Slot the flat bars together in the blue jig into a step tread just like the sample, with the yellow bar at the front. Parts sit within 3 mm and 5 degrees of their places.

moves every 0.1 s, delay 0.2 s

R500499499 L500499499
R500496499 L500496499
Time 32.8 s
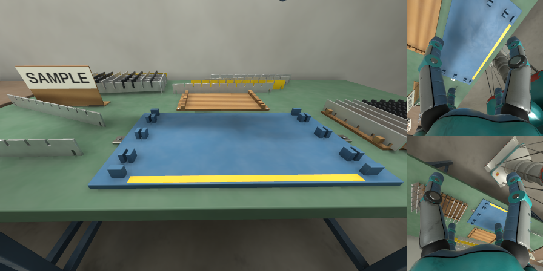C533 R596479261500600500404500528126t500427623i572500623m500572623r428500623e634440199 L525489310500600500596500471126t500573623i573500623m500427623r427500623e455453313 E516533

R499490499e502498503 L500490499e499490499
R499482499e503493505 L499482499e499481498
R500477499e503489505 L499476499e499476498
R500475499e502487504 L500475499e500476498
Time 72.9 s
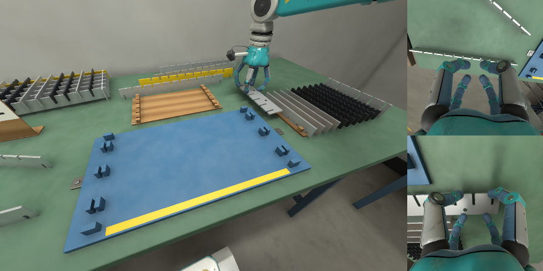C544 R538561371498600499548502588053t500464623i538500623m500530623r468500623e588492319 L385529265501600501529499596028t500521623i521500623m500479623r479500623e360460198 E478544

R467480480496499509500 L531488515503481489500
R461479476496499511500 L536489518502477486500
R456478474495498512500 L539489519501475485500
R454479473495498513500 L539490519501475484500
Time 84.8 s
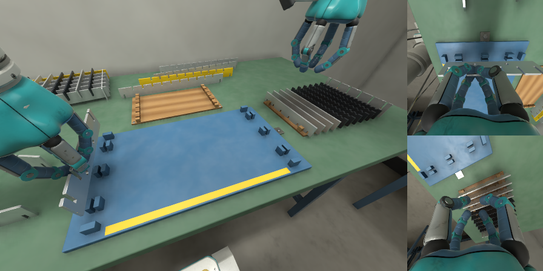C544 R556530334500600500578500562027t500480623i520500623m500520623r480500623e622471302 L451549281497600508411493545003t500507623i508500622m500491622r491500622e389469256 E478544

L500500499m499526480r526501481
L501502499m498526480r526501481
L501504498501501499500m498526480r526501481
L501504498m498526480r526501481
L500504498m498526480r526501481
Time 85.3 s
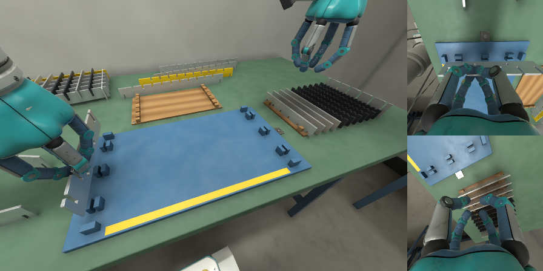C544 R556530334500600500578500562027t500480623i520500623m500520623r480500623e622471302 L451550281497600509411493545003t500507623i508500622m500491622r491500622e389470256 E478544

L500504498m498526480r526501481
L500503499m498526480r526501481
L500502499m498526480r526501481
L501502500m498526480r526501481
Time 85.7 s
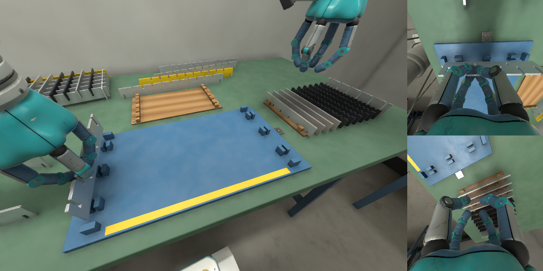C544 R556530334500600500578500562027t500480623i520500623m500520623r480500623e622471302 L451552281498600509411494546003t500507623i508500622m500491622r491500622e388471256 E478544

L502501500m498526480r526501481
L501501499m498526480r526501481
L499502498i474501480m498526480r526501481
L500502498i474501480m498526480r526501481
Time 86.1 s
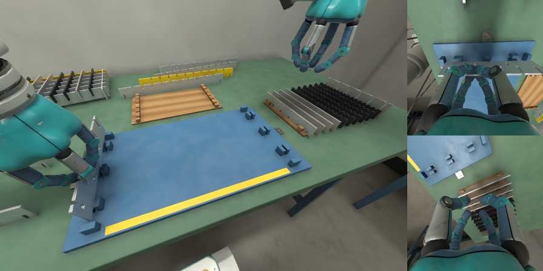C544 R556530334500600500578500562027t500480623i520500623m500520623r480500623e622471302 L452554281498600509411494546003t500507623i508500622m500491622r491500622e389472256 E478544

L502502498i475501480m498526480r526501481
L501502498500500499500i475501480m498526480r526501481
L499502498i474501480m498526480r526501481
L500501499499500500500i474501480m498526480r526501481
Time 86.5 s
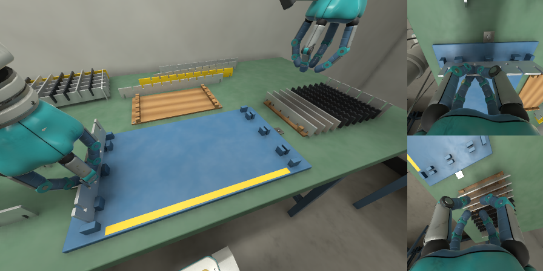C544 R556530334500600500578500562027t500480623i520500623m500520623r480500623e622471302 L452555280498600509411494546003t500507623i508500622m500491622r491500622e389474256 E478544

L502501499i474501480m498526480r526501481
L501502499498501499500i475501480m498526480r526501481
L499502499498500499500i474501480m498526480r526501481
L499501499497500499500i475501480m498526480r526501481
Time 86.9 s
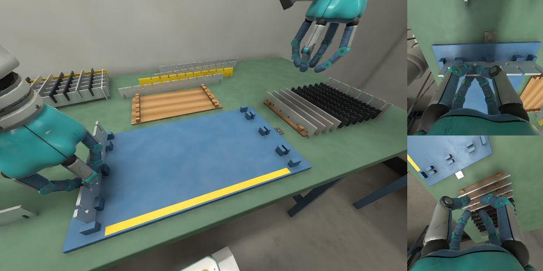C544 R556530334500600500578500562027t500480623i520500623m500520623r480500623e622471302 L452556280499600508411495546003t500507623i508500622m500491622r491500622e389474256 E478544

L500501500497500499500i475501480m498526480r526501481
L500502500497500499500i475501480m498526480r526501481
L500502501497500499500t500488493i482501489m499518489r518501489
Lt500497499i495500498m500505498r505500498
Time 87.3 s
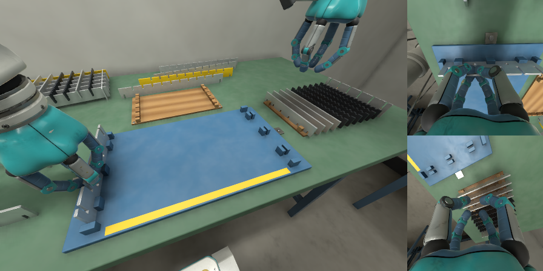C544 R556530334500600500578500562027t500480623i520500623m500520623r480500623e622471302 L451558281500600504411499546003t500507623i508500622m500491622r491500622e389475256 E478544

L500498500t500501500i501500500m500499500r499500500
Lt500502500i502500500m500498500r498500500
L500498499t500503499i503500499m500497499r497500499
Lt500503499i503500499
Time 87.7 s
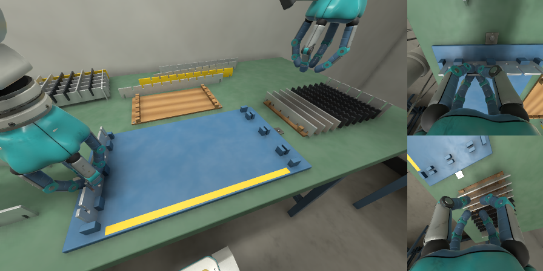C544 R556530334500600500578500562027t500480623i520500623m500520623r480500623e622471302 L451558281501600501411500546006t500509623i509500623m500490623r490500623e389476256 E478544

Lm500498499r498500499
R502498500t500503500i498500500m500498500r502500500 Lt500505500i505500500m500495500r495500500
R506496501500499500500t500506497i491500496m500491496r509500496 L500497500t500507501i508500501m500493501r493500501
R513494504500497500500t500504500i496500500m500497500r504500500 L500494499t500507501
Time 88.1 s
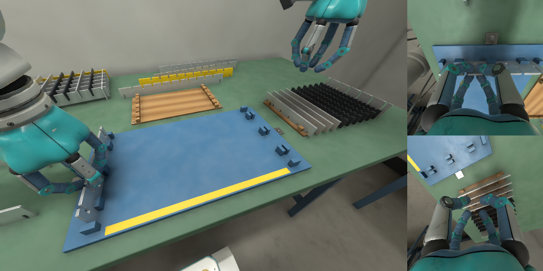C544 R556530334500600500578500562027t500480623i520500623m500520623r480500623e622471302 L451558281501600501411500546012t500512622i512500622m500487622r487500622e389476256 E478544

R524496508500496500500t500506497i490500496m500490496r510500496 L500488499
R534500512500494501500t500498502i503500502m500503502r497500502 L496483498500499500500t500502500m500498500r498500500
R544505516499492501500t500499501i502500501m500502501r498500501 L485480495500497500500
R550508519499490501500i504500502m500504502 L471478492500494500500
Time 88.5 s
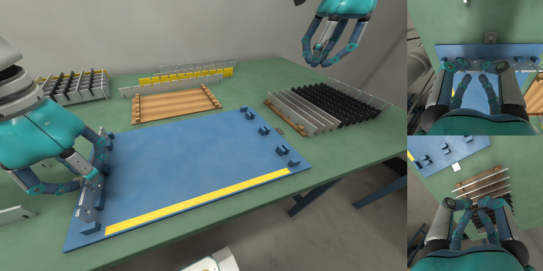C544 R564529337499600500575500566013t500486621i513500621m500513621r487500621e625468299 L451555281501600501411500546026t500520623i519500623m500481623r481500623e388474256 E478544

R553510520500490501500e507494489 L457476489499492500500e469476468
R555511520500490501500e509492486 L448475487499490500500e466474459
R555512519500489501500 L445476485500489500500e468477452
R555513519500489501500 L443478485500489500500
